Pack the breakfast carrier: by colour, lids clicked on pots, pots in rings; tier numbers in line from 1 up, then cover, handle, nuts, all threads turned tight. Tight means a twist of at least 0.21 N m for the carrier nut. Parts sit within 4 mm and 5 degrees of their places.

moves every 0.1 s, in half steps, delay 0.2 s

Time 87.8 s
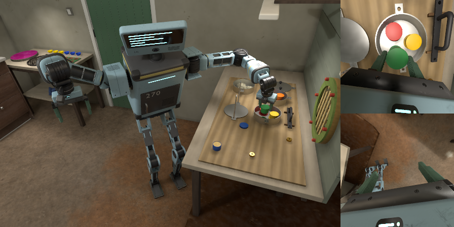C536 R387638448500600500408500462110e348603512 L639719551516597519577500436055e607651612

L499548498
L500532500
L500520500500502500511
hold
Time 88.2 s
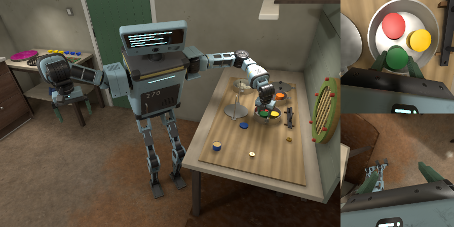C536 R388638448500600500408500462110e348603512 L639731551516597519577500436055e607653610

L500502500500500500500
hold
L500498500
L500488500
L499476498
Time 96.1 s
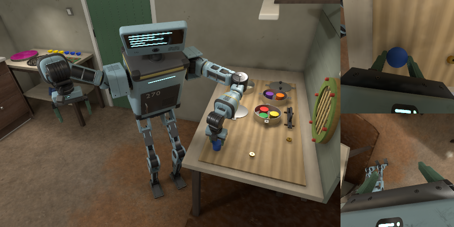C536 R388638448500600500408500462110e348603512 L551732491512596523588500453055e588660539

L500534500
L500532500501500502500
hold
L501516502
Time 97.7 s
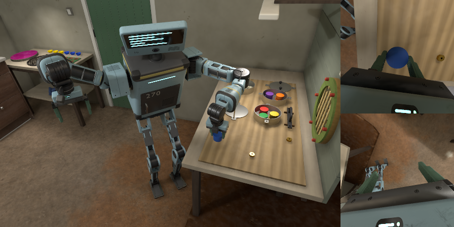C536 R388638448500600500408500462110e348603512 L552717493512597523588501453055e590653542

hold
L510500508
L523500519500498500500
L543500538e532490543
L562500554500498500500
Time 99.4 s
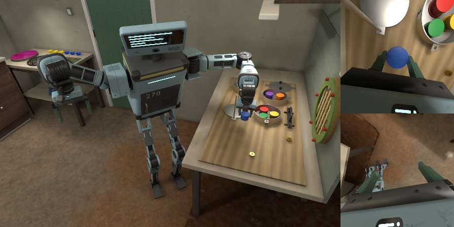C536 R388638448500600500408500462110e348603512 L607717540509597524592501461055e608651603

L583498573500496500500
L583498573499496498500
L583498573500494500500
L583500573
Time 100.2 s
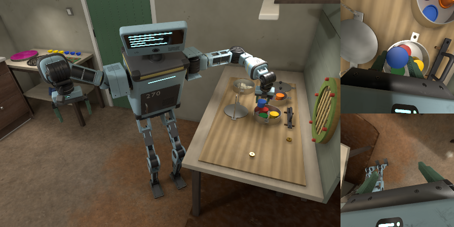C536 R388638448500600500408500462110e348603512 L644717572508597525595501467055e603650625

L583498571500496500500
L582500570499496498500
L577500567499496498500
L567500557500496500500
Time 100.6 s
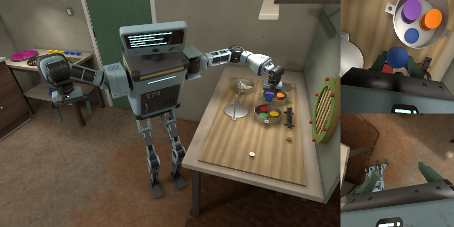C536 R388638448500600500408500462110e348603512 L662716588507597525596501471055e602650627

L548500541
L529500523
L513498509
hold
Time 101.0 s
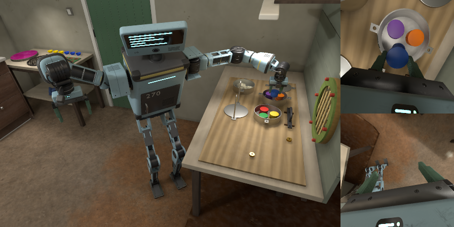C536 R388638448500600500408500462110e348603512 L673717598507597525596501472055e604650623

hold
hold
L500500500
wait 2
L502510499
L502526499
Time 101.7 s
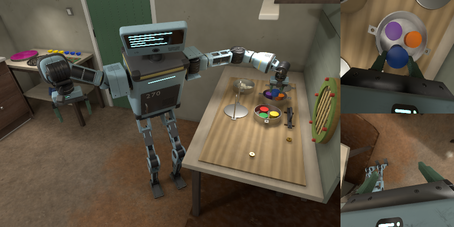C536 R388638448500600500408500462110e348603512 L674716598507597525596500472055e604650623

L504546499
L503560497
L503556497
L502542499
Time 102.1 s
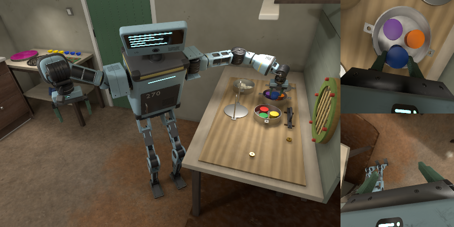C536 R388638448500600500408500462110e348603512 L674726598507597525596501472055e605652620

L500528500
L498518501498500499511
L500508500
hold
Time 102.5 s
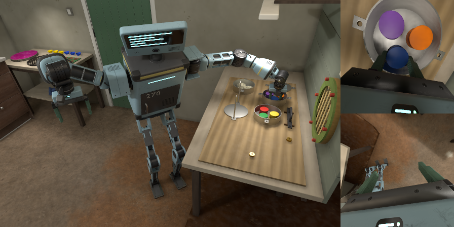C536 R388638448500600500408500462110e348603512 L674733598507597524596500472063e606653617

hold
L500498500
L500488500
L498474499
L492460494
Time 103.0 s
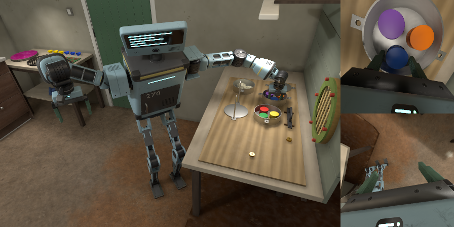C536 R388638448500600500408500462110e348603512 L674733598507597524596500472066e605653618

L482452486498498501500
L462464466494496502500
L443482447490492503460
L427492434488492503460
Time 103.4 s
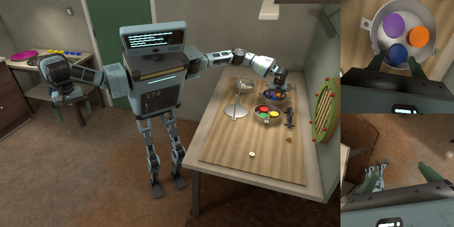C536 R388638448500600500408500462110e348603512 L671724595507597523596499473066e604651623

L422496429488492503460
L419496426488492503500
L418496424486492504500
L419496426486492504500e498502509
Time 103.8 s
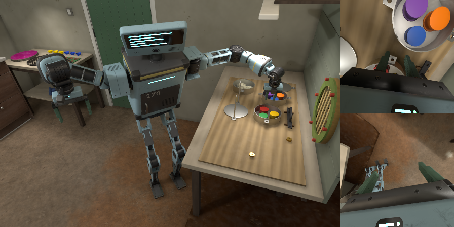C536 R388638448500600500408500462110e348603512 L655722581504599515598499479026e602649628

L421496428486490504500e501504502
L426496430486492504500e501502498
L434496439488494501500e503502495
L453498456492496502500
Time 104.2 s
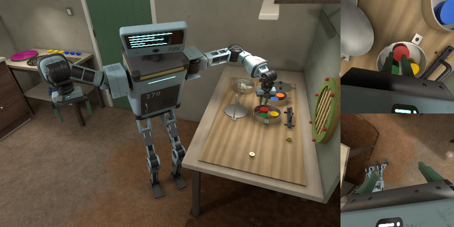C536 R388638448500600500408500462110e348603512 L638721565501600505599499486022e601649629

L473498474496496501500
L489498488
L497500497498500501500
hold
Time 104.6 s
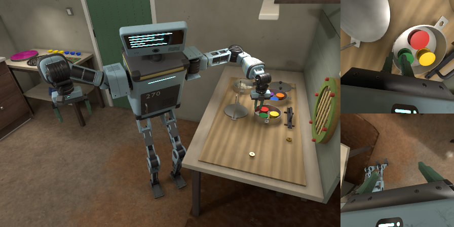C536 R387638448500600500408500462110e348603512 L628721557501600500599499489022e602650628

L501500502
hold
B497503498
B490507495
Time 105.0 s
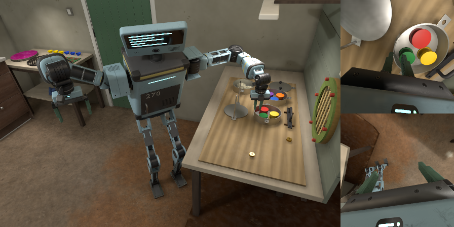C536 R388638448500600500408500462110e348603512 L628720557500600499599499489022e602649628

B483513491
B476518487
B470523484
B465528481
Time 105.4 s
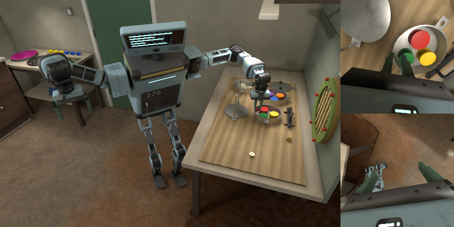C536 R386639455500600501407500463110e349603523 L629720559501600500599499487022e605649632

B461531479
B458534477
B455536475
B454537474
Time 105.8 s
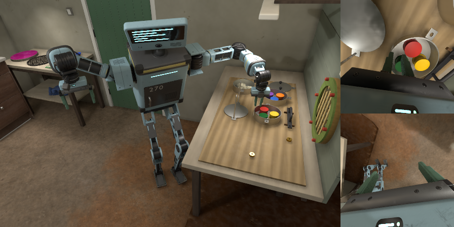C536 R385639479500600500405500469110e351603550 L633720569500600499598499481022e614649644

B453537474
B454536475
B456535476
B458533477
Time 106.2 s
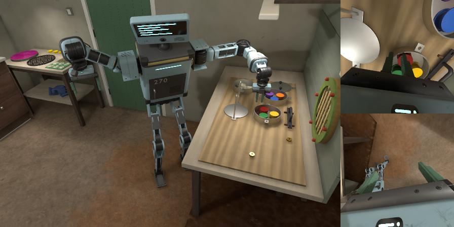C536 R384638511500600500403500477110e356603584 L639720581500600499596499473022e626649657

B462530479
B467526481
B472522484
B477518488
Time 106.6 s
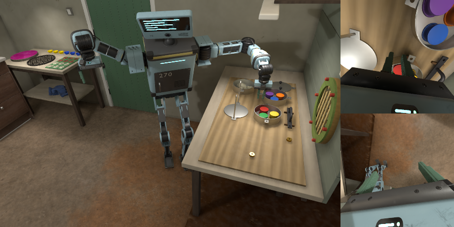C536 R386638539500600500401500483110e363603612 L645720591500600499594500467022e636649667

B484513492
B491507495
hold
hold
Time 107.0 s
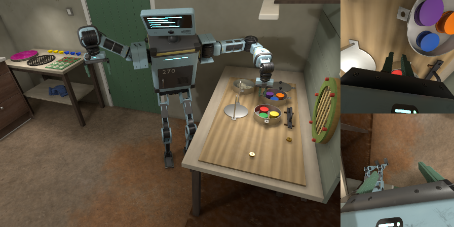C536 R388638552500600500401500487110e366603624 L649720596500600499593500464022e641649671

hold
hold
hold
hold
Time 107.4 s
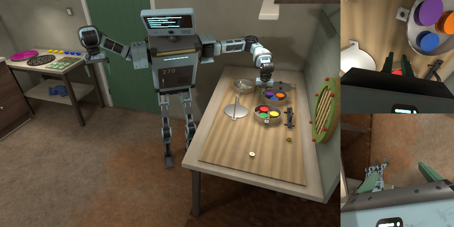C536 R387639552500600500401500487110e366603624 L648720595500600499593499464022e641649671

hold
L491492496
L481480490
L462462483
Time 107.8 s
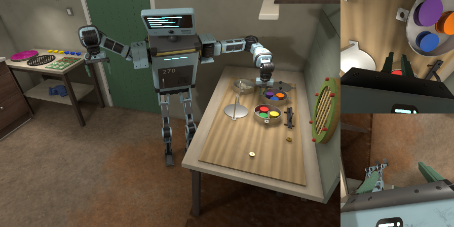C536 R387639552500600500401500487110e366603624 L648720595500600499593500464022e641649671

L444450475
L425452468
L413466461
L408496458
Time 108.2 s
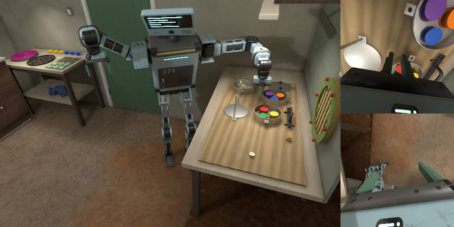C536 R388638552500600500401500487110e366603624 L639712591500600499593499464022e642649667

L411524459
L421544465
L437552471
L458544480499502502500
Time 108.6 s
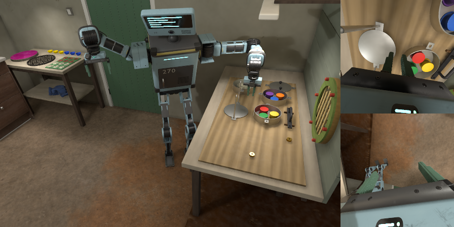C536 R388639552500600500401500487110e366603624 L619712582500600499593500464022e642652654

L474526488
L488510495
L496504499
hold
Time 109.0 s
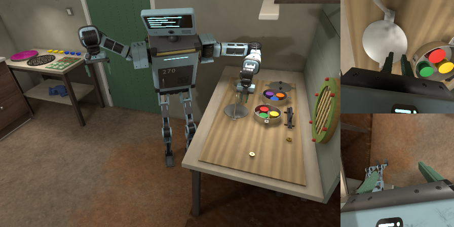C536 R388638552500600500401500487110e366603624 L610720578499600499593500463022e642654649

hold
hold
L509500494
L517502485
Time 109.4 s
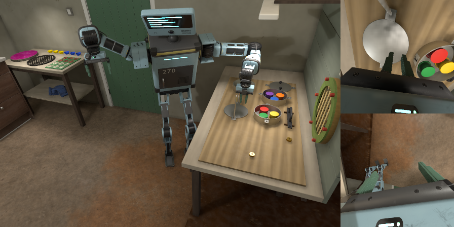C536 R388638552500600500401500487110e366603624 L610721578499600499593501463022e642654649

L530508474502500499500
L542510464e498496476
L551512458e496496470
L552512455500500500500e494506469
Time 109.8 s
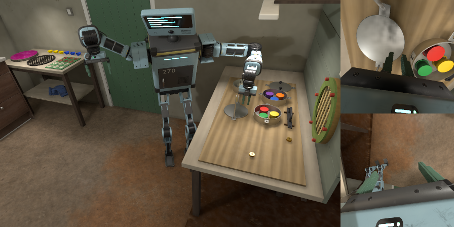C536 R388639552500600500401500487110e366604624 L617722573499600500593501463022e641654645

L542522464
L531534475
L515542488
L505542495
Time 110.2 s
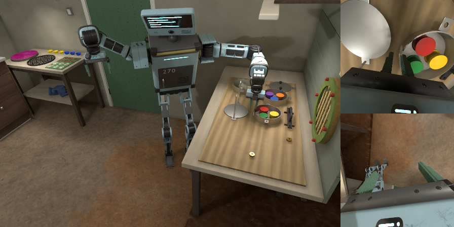C536 R388638552500600500401500487110e366603624 L625726566499600500593501463022e640655641

L500534500
L501522502
L500510500
hold
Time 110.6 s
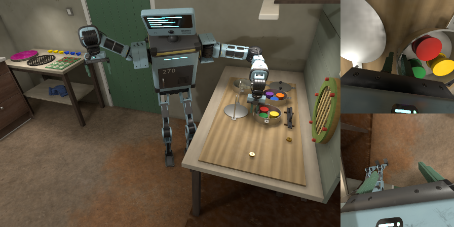C536 R388638552500600500401500487110e366603624 L626734565499600500593501463022e639658638

hold
L500500500500500500478
hold
hold
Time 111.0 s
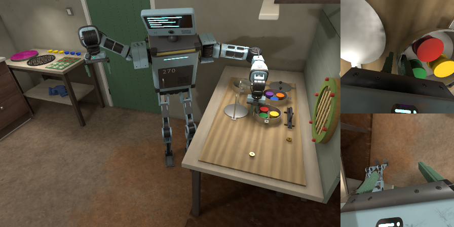C536 R388638552500600500401500487110e366603624 L626735565499600500593501463016e639658638

hold
L500498500
L500488500
L498474501
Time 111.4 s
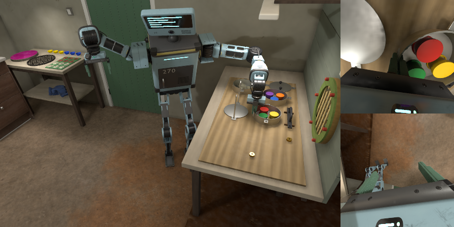C536 R388638552500600500401500487110e366603624 L626735565499600500593501463003e639658638

L492448502
L484426508
L469410516
L456408522
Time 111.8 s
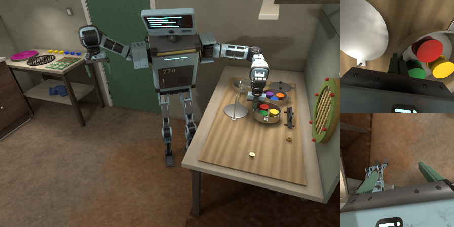C536 R388638552500600500401500487110e366603624 L625725566498600500593502463003e640656640

L449408526
L447410526499500498500
L449410526
L447412526e499476498
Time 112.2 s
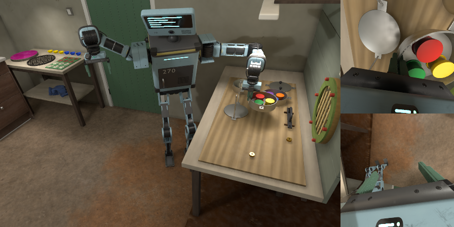C536 R388638552500600500401500487110e366603624 L616708570499600500593501463003e641653643

L444414529e498476492
L436422531e496476486
L425446538
L416466541
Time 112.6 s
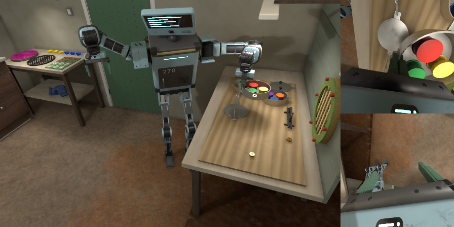C536 R388639552500600500401500487110e366603624 L602688577499600501593502463003e641647643

L417484540499500498500
L427494536
L447500526
L467498517
